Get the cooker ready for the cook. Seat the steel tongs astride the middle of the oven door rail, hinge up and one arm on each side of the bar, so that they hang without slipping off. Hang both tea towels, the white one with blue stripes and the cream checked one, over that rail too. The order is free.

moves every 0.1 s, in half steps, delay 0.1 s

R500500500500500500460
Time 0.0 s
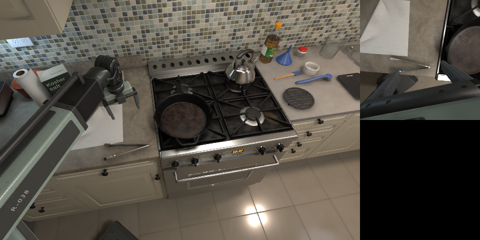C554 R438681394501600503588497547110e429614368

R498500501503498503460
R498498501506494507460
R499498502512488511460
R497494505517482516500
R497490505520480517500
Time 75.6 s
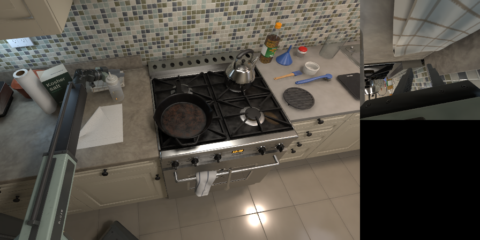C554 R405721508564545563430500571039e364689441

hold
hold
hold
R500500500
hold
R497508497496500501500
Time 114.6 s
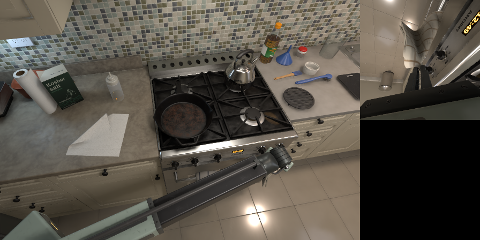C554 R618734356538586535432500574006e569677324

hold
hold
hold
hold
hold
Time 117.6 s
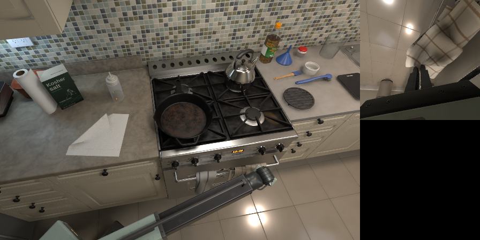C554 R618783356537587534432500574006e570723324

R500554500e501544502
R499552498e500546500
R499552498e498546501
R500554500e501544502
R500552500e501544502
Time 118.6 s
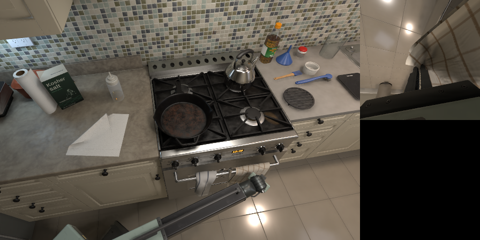C554 R618805356538586535432500574006e569747324

hold
hold
hold
hold
hold
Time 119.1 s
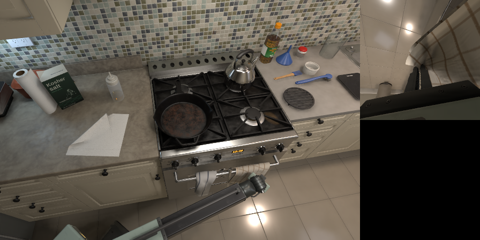C554 R618805356538586535432500574006e569748324

hold
hold
hold
hold
R511496501501504498500
R522492504505508494500
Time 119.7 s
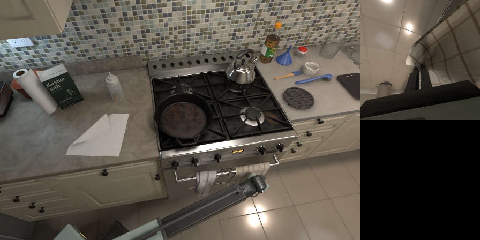C554 R618805356538586535432500574006e569748324

R531488507506510492500
R534486509508512491500
R528488508506510492500
R520490504504508493500
hold
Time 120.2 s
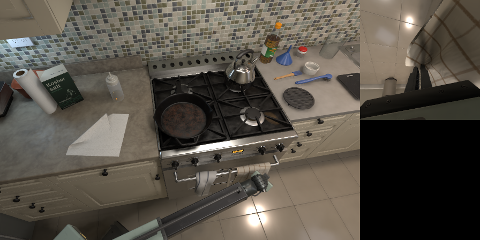C554 R625803358546582535439500579006e571748325

hold
R500500500
hold
hold
R500498500
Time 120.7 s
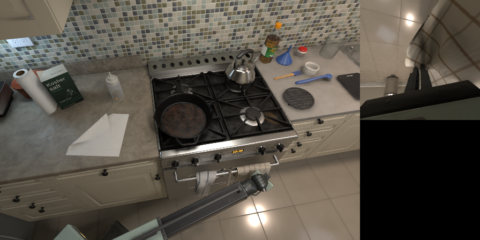C554 R626802358548581535440500580006e571748326

R502494501503500497500
R507488502507502494500
R509482502507502489500
R507480502509500489500
R504482501507500489500
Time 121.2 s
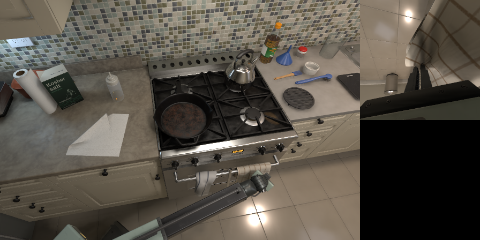C554 R627800359551577538441500581006e570748324

R504486501506500492500
hold
hold
hold
hold
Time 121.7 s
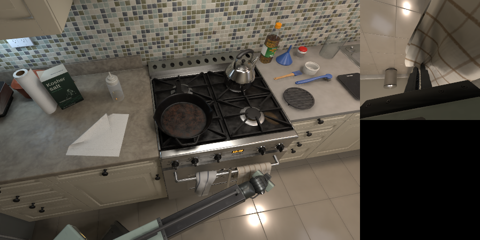C554 R628797359555573541440500580006e568748322

hold
hold
hold
R500500500500500500520
hold
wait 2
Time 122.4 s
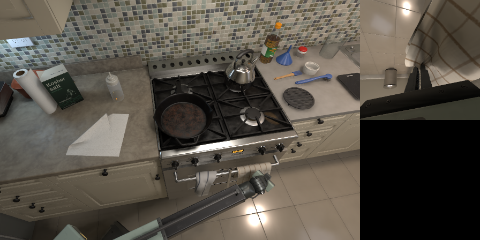C554 R628797359555573541440500580006e568748322

hold
hold
R499500498
R498492486503500497500
R493482471506500492500
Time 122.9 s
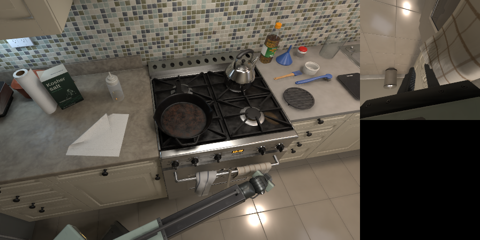C554 R628797359555573541440500580026e568748322

R483476451509500489500
R472476433509500489500
R464480429507502489500
R461484439504502493500
R467490453503500495500
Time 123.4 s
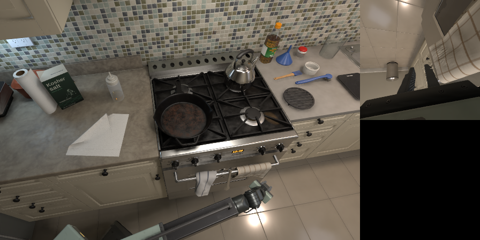C554 R621792344562565545441500581026e558748307

R478492467
R489498483502500499500
hold
hold
hold
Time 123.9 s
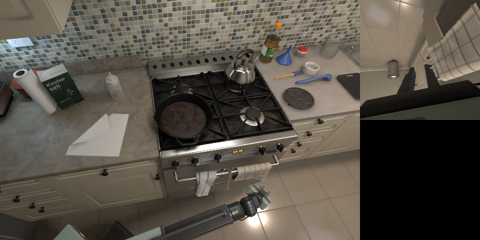C554 R617790338562563546441499581026e552748300

hold
hold
hold
hold
hold
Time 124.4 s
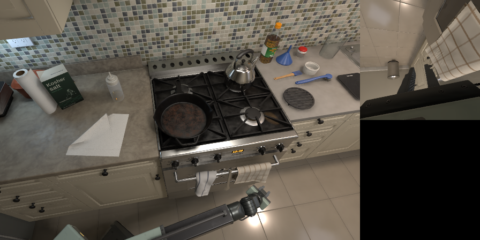C554 R617790338562563546441500581026e552748300

hold
hold
hold
hold
hold
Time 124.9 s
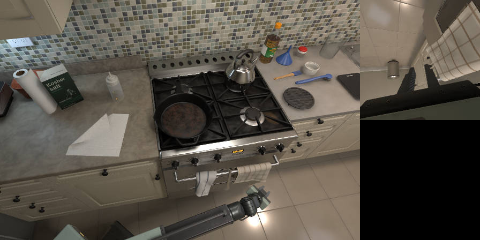C554 R617790338562563546441500581026e552748300

hold
hold
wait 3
R500498500
R500494500
R500486500e500488500
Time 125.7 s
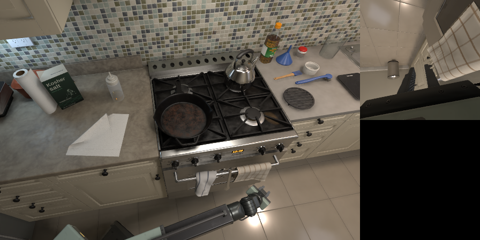C554 R617790338562563546441500581026e552748300

R500478500e500478500
R500472500e500472500
R500464500e500466500
R500458500e500458500
R500452500e498456499
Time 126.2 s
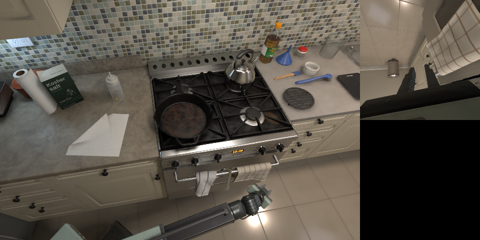C554 R617783338562563546441500581026e552742300

R500446500e495456497
R500440500e493454496
R499442498e495454497
R500446500e498456499
R500450500e500456500
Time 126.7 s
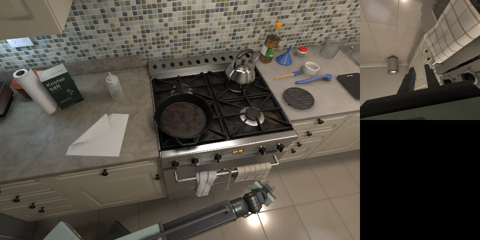C554 R617770338563562547441500581026e551730299

R500448500e500454500
R500448500e498456501
R500448500e498454501
R500450500e500454500
R500448500e500456500
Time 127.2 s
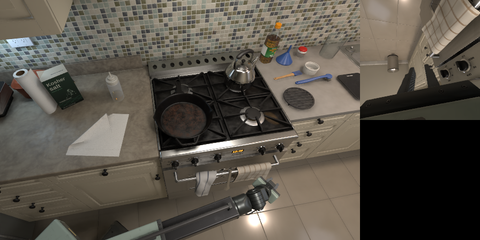C554 R617757338563562547441500581026e551717299

R500448500e498454501
R500446500e498454501
R500448500e498456501
R500448500e498456499
R500448500e498456499
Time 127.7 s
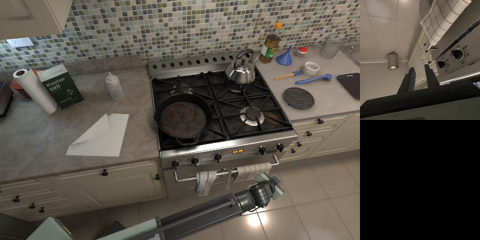C554 R617745338563562547441500581026e551705299

R500450500e500454500
R500450500e500456500
R500448500e498454501
R500448500e498454501
R500448500e500454500
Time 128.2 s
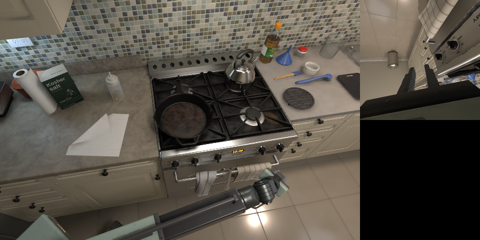C554 R617732338563562547441500581026e551692299

R500446500e498454499
R500448500e498456501
R500448500e498456501
R500448500e498456501
R500448500e500454500
